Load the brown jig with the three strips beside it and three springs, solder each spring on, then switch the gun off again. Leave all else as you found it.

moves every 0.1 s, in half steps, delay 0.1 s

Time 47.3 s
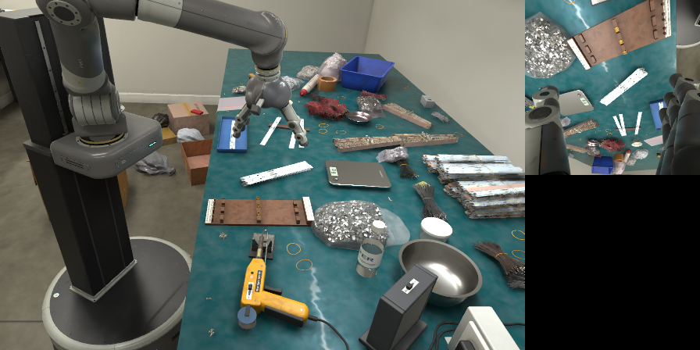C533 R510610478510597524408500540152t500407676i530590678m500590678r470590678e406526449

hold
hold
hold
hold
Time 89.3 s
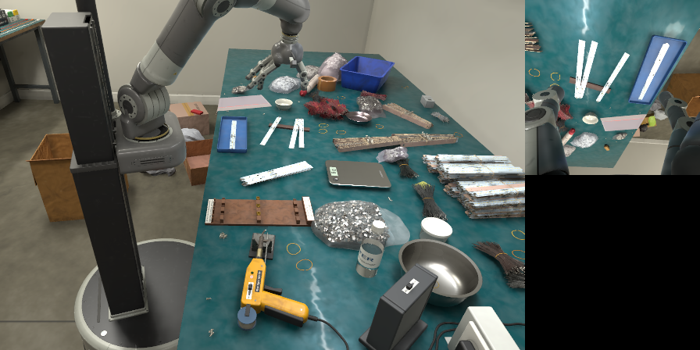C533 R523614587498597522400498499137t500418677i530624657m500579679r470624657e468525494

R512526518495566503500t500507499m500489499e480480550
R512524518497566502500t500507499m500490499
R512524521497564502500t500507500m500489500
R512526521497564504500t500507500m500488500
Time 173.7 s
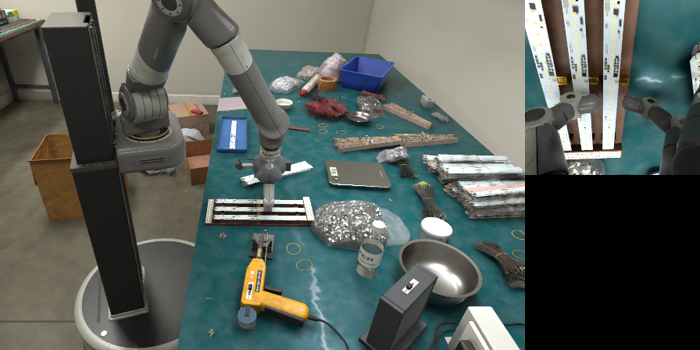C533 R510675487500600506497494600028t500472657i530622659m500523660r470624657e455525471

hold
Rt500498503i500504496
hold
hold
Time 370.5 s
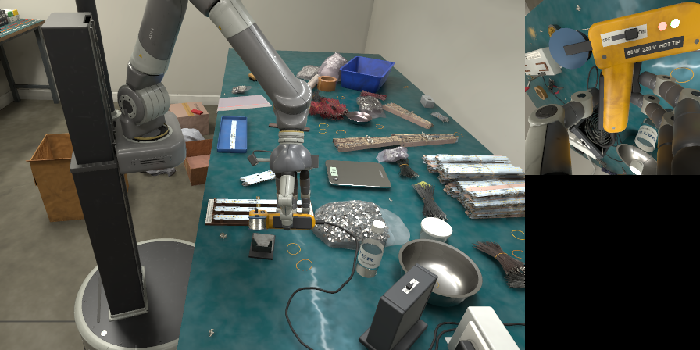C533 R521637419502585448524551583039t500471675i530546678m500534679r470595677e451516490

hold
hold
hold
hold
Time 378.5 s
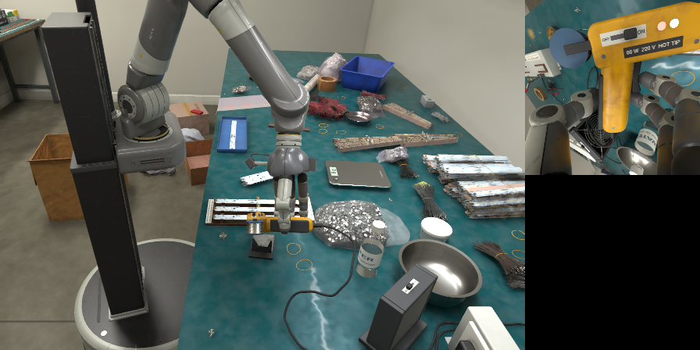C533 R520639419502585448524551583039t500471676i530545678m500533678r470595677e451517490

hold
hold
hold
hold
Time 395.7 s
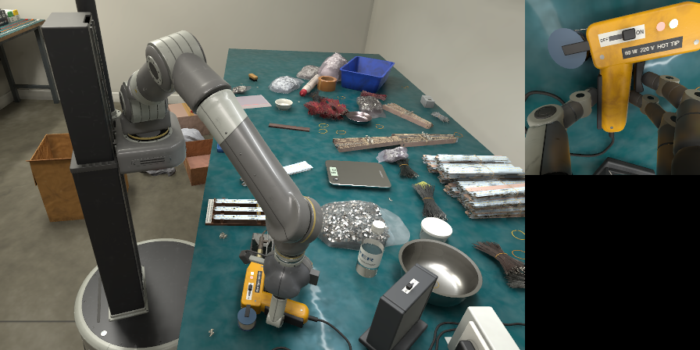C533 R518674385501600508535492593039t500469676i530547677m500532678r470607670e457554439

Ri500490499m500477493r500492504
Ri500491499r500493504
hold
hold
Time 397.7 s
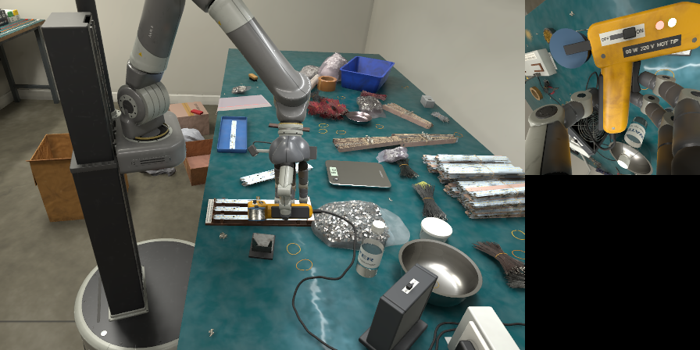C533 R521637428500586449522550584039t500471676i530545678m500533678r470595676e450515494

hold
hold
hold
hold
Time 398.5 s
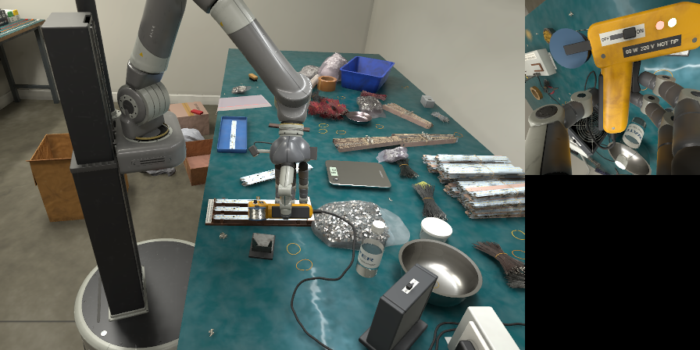C533 R520637429500586449522550584039t500471676i530545678m500533678r470595676e450515494

hold
hold
hold
hold
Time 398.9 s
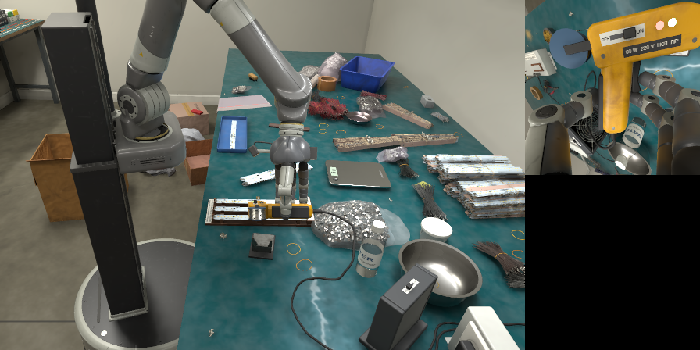C533 R520637429500586449522550584039t500471676i530545678m500533678r470595676e450515494

hold
hold
hold
hold
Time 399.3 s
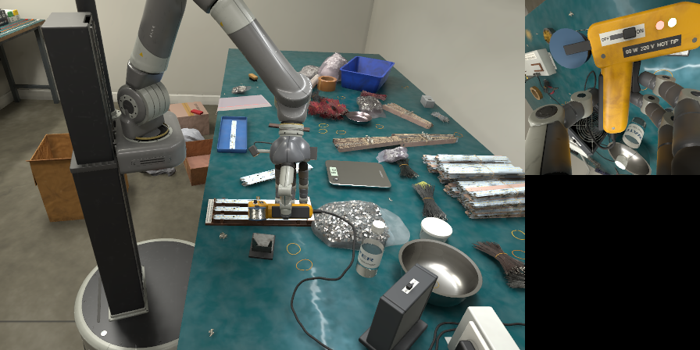C533 R520637429500586449522550584039t500471676i530545678m500533678r470595676e450515494

hold
hold
hold
hold
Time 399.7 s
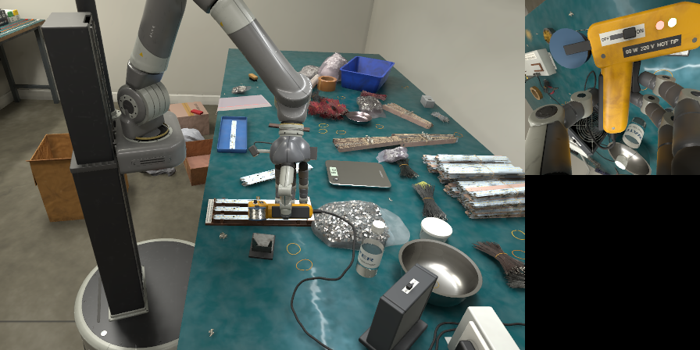C533 R520637429500586449522550584039t500471676i530545678m500533678r470595676e450515494

hold
hold
hold
hold
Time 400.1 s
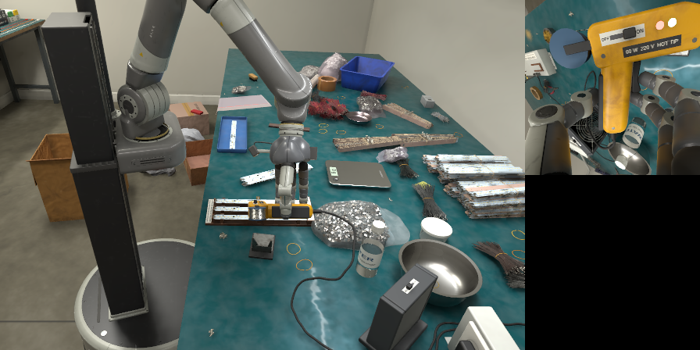C533 R520637429500586449522550584039t500471676i530545678m500533678r470595676e450515494

hold
hold
hold
hold
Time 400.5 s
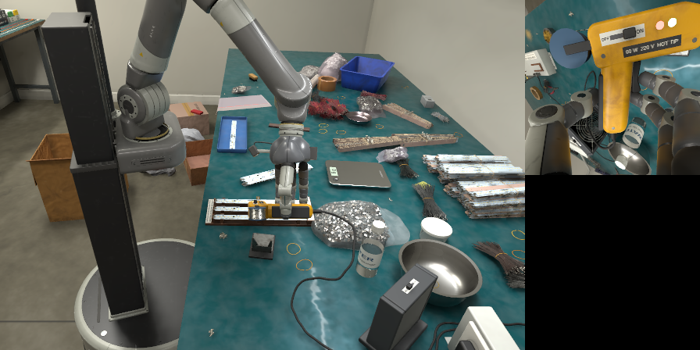C533 R520637429500586449522550584039t500471676i530545678m500533678r470595676e450515494

hold
hold
hold
hold
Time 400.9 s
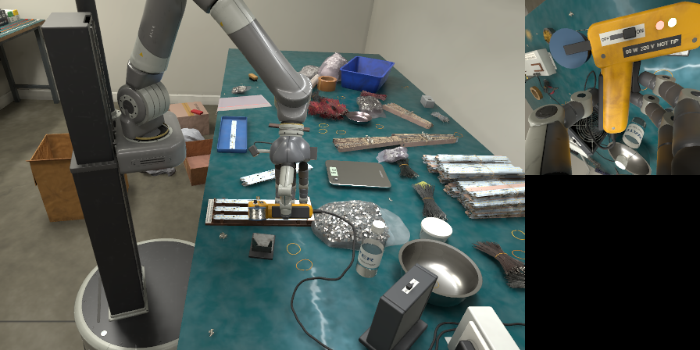C533 R520637429500586449522550584039t500471676i530545678m500533678r470595676e450515494

hold
hold
hold
hold
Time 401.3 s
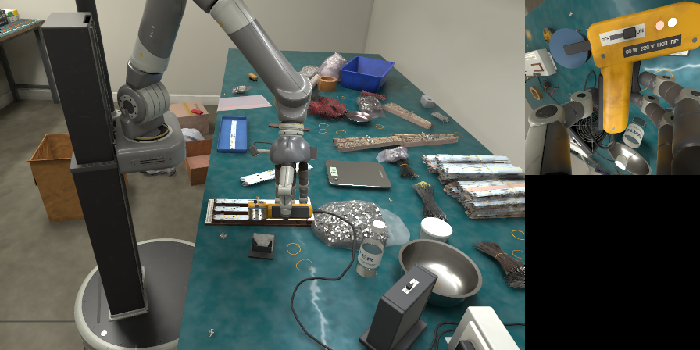C533 R520637429500586449522550584039t500471676i530545678m500533678r470595676e450515494

hold
hold
hold
hold
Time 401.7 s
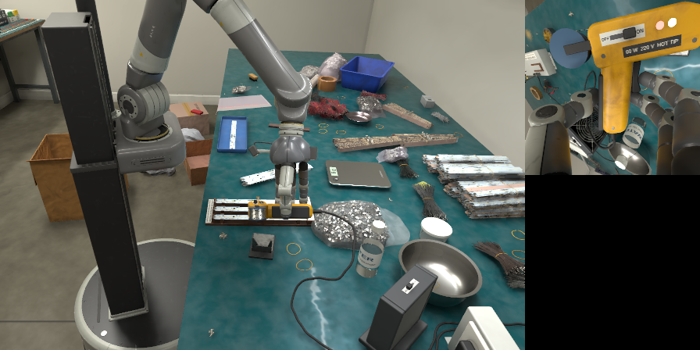C533 R520637429500586449522550584039t500471676i530545678m500533678r470595676e450515494

hold
hold
hold
hold
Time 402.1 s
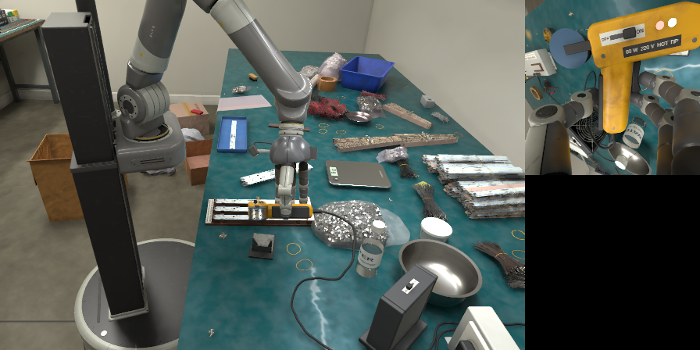C533 R520637429500586449522550584039t500471676i530545678m500533678r470595676e450515494

hold
hold
hold
hold
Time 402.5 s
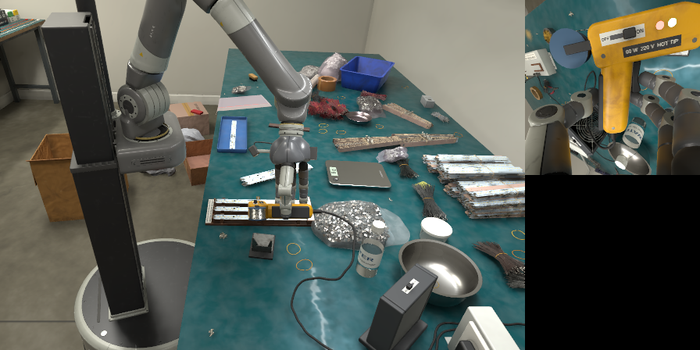C533 R520637429500586449522550584039t500471676i530545678m500533678r470595676e450515494

hold
hold
hold
hold
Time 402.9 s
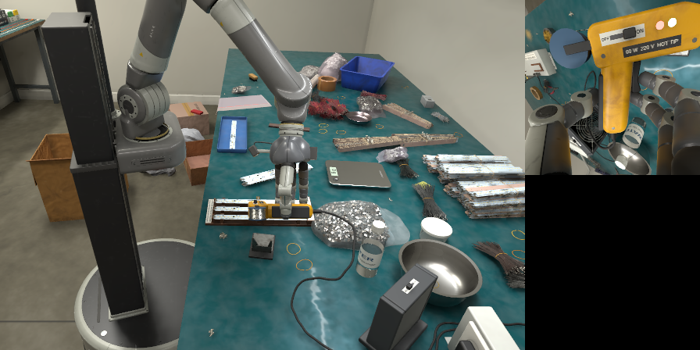C533 R520637429500586449522550584039t500471676i530545678m500533678r470595676e450515494

hold
hold
hold
hold
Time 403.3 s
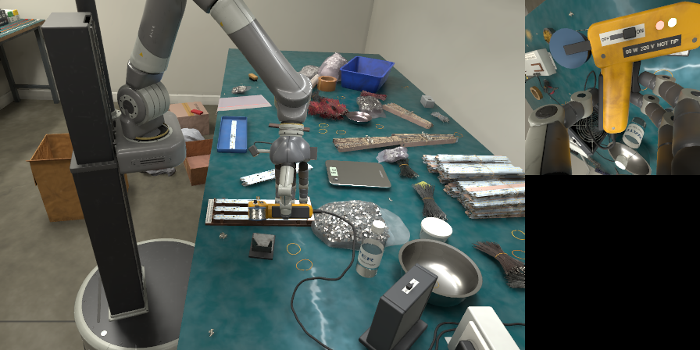C533 R520637429500586449522550584039t500471676i530545678m500533678r470595676e450515494

hold
hold
hold
hold
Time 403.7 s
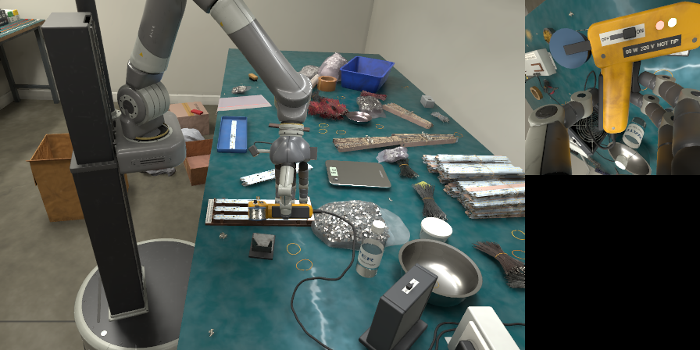C533 R520637429500586449522550584039t500471676i530545678m500533678r470595676e450515494

hold
hold
hold
hold
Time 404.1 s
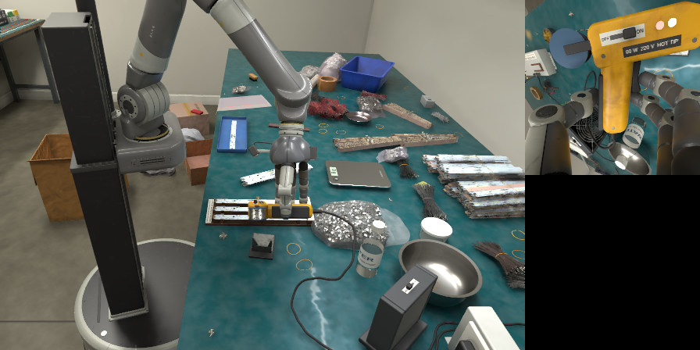C533 R520637429500586449522550584039t500471676i530545678m500533678r470595676e450515494

hold
hold
hold
hold
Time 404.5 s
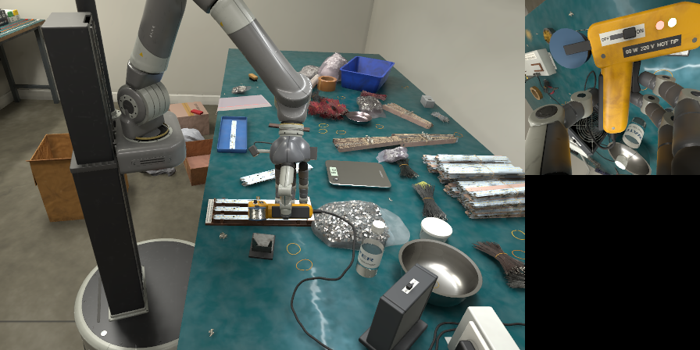C533 R520637429500586449522550584039t500471676i530545678m500533678r470595676e450515494

hold
hold
hold
hold
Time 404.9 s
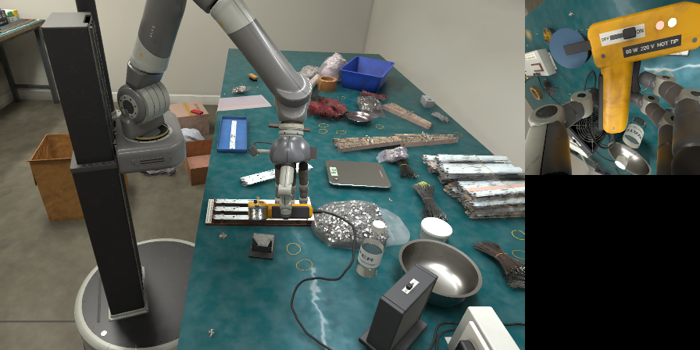C533 R520637429500586449522550584039t500471676i530545678m500533678r470595676e450515494

hold
R503510501
R503520501
R502518499t500521493i500490498m500475492
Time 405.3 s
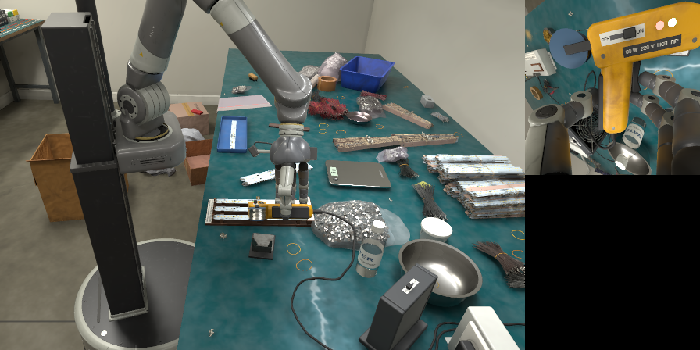C533 R521639429500586449522550584039t500471676i530545678m500533678r470595676e452516493

R500510500
R500504500e502502492
R500504500e501502493
Re501502497
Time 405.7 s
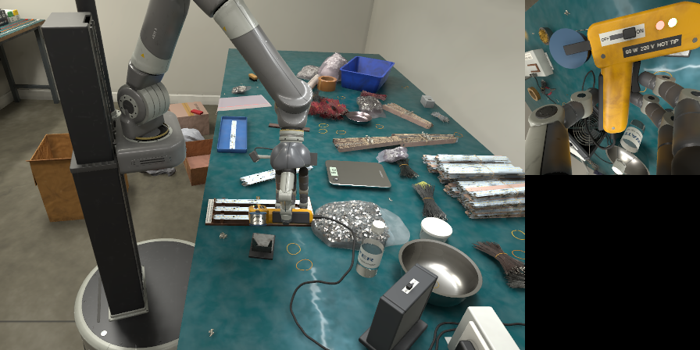C533 R521641428500586449522550584039t500471676i530545677m500533678r470595676e453517492

R499502503
hold
R500500500
R500500500
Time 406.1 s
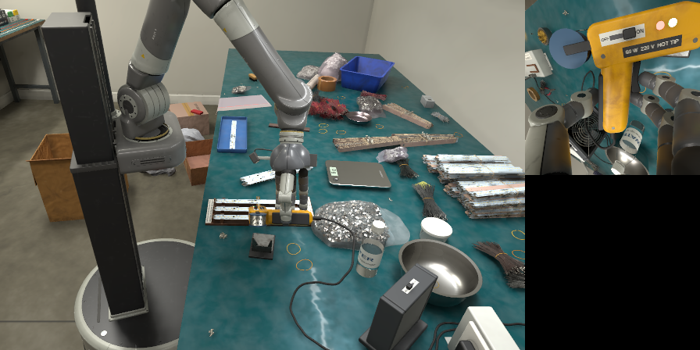C533 R521642429500586449522550584039t500471676i530545677m500533678r470595676e453517492

R500500500498500501500
hold
hold
hold
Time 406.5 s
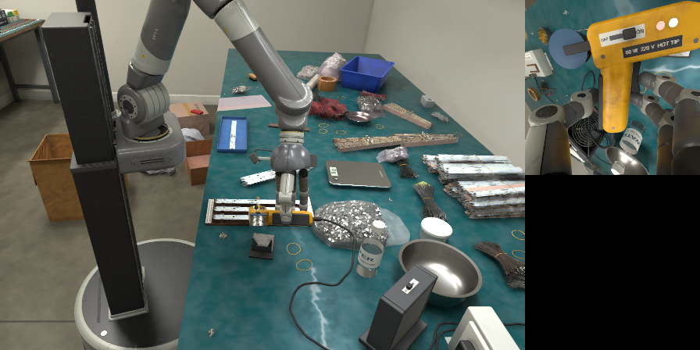C533 R521642428499586448522550584039t500470676i530545677m500533678r470595676e453517492

hold
hold
hold
hold
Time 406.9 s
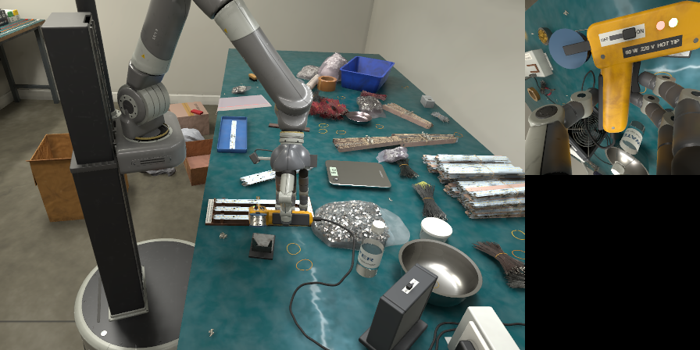C533 R521642428499586449522550584039t500470676i530545677m500533678r470595676e453517492

hold
hold
hold
hold
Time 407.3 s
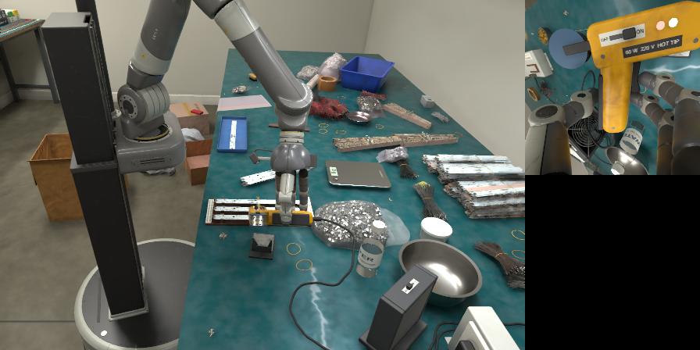C533 R521642428499586449522550584039t500470676i530545677m500533678r470595676e453517492

hold
hold
hold
hold
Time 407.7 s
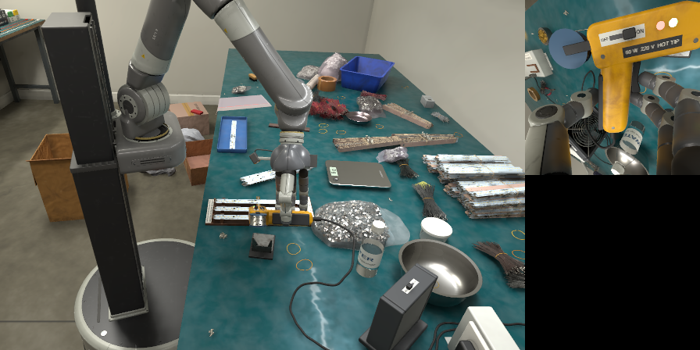C533 R521642428499586449522550584039t500470676i530545677m500533678r470595676e453517492

hold
hold
hold
hold
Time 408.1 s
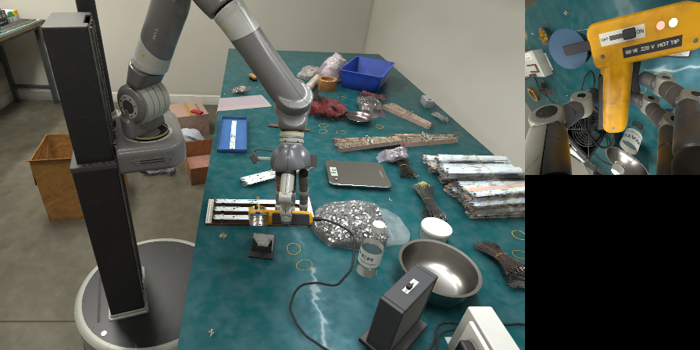C533 R521642428499586449522550584039t500470676i530545677m500533678r470595676e453517492

hold
hold
hold
hold
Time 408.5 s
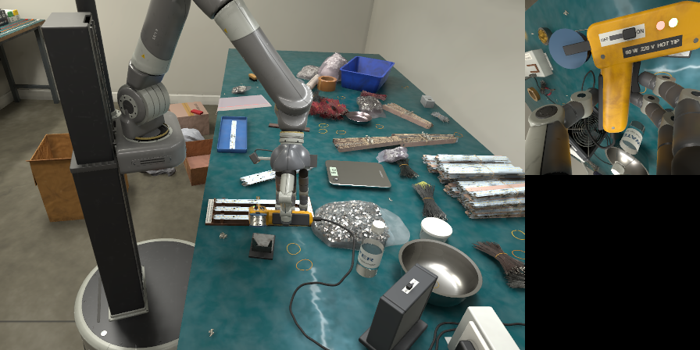C533 R521642428499586449522550584039t500470676i530545677m500533678r470595676e453517492

hold
hold
hold
hold
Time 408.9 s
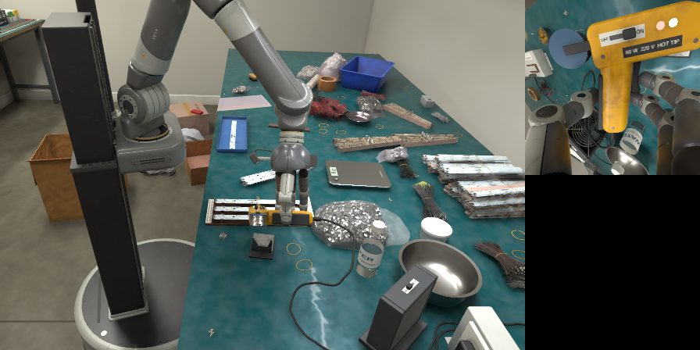C533 R521642428499586448522550584039t500470676i530545677m500533678r470595676e453517492

hold
hold
hold
R498494501
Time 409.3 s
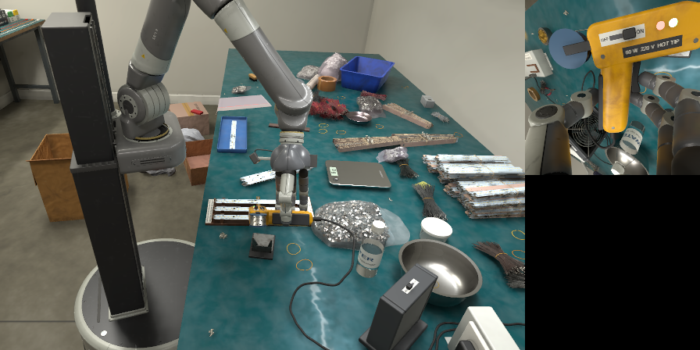C533 R521642428499586448522550584039t500470676i530545677m500533678r470595676e453517492

R498490501
R500486500
R500484500
R500488500
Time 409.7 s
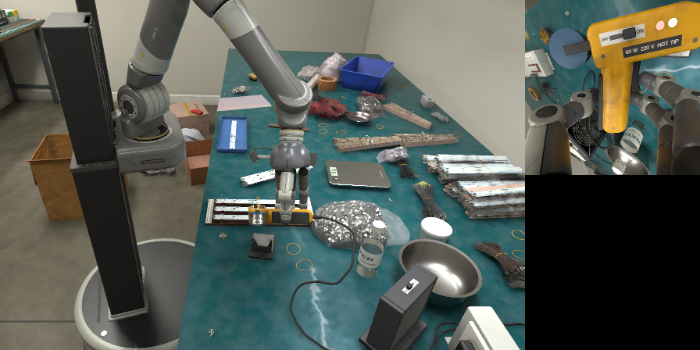C533 R521641428499586448522551583039t500471676i530545677m500533678r470595676e452516492

hold
hold
hold
hold
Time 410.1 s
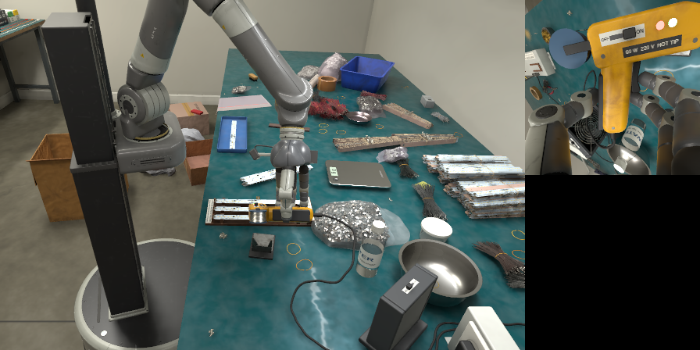C533 R521639428499586448522551583039t500471676i530545677m500533678r470595676e452516492

R499486489504500500500
R498480471512502500500
R496496443522504499500
R496522420529506498500
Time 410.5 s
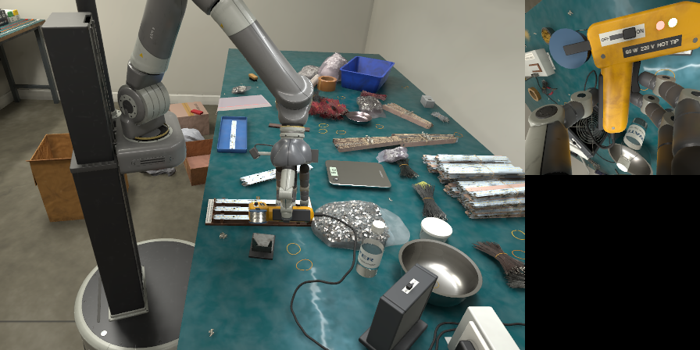C533 R521637424499588453523546586039t500471676i530545677m500533678r470595676e451517488

R496536406533508498500
R493538405535508497500
R493544413535508497500
R493554417533508498500e507566389
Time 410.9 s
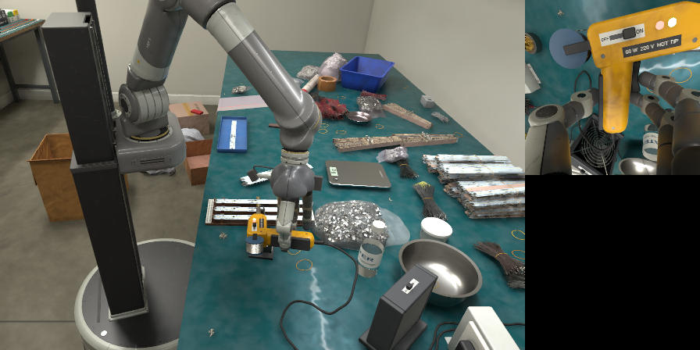C533 R519645405499597477529523593039t500471676i530545677m500533678r470595676e454526468

R494564423533508498500
R491566427532508496500
R495566441528506496500
R496564456521504497500
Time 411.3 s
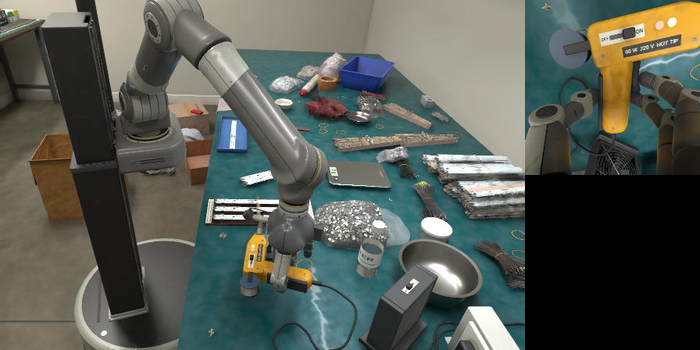C533 R518659389500600501535499594039t500470676i530545677m500533678r470595676e456545446

R497556479
R500548496
R501534502
R501524502
